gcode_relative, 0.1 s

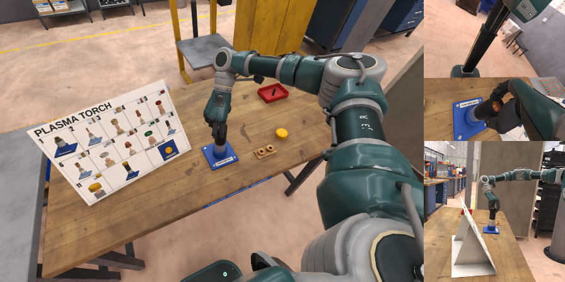R 503 -236 161, 0 -1 -100, -74 67 0, 37, tips 15 20 124, 24 72 125, 6 72 125, -10 41 58, -21 40 53. Base. Head -24 53. Camera 122 -35 662, 55 -24 -80, -40 -92 0

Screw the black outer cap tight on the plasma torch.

G91 G1 X0.2 Y0.5 Z0.0 A-0.4 B-0.2 C-10.9 S21.8
M100 (ring) -1.0 0.7 -1.3
M100 (little) -0.3 0.8 -1.7
